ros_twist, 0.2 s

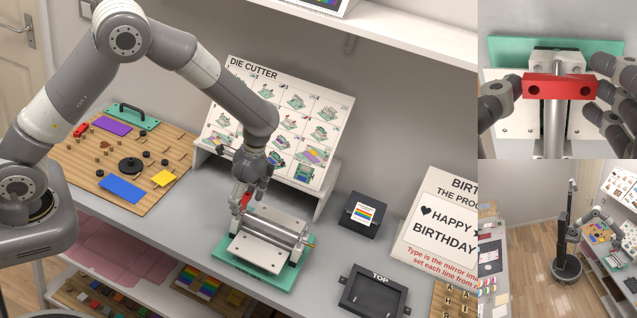R 608 -80 149, 2 2 -100, 81 59 2, 71, tips 0 -46 175, 30 40 177, 0 49 178, -30 40 177. Camera 45 -854 1011, 45 66 -60, 88 -46 15

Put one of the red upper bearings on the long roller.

twist: {linear: {x: 0.002, y: -0.004, z: -0.022}, angular: {x: 0.00, y: 0.00, z: 0.00}}
gripper: {position: 0.057}
thumb: {thumb_x: 0.000, thumb_y: 0.000, thumb_z: 0.000}
index: {index_x: 0.000, index_y: 0.000, index_z: 0.000}
middle: {middle_x: 0.000, middle_y: 0.000, middle_z: 0.000}
ring: {ring_x: 0.000, ring_y: 0.000, ring_z: 0.000}
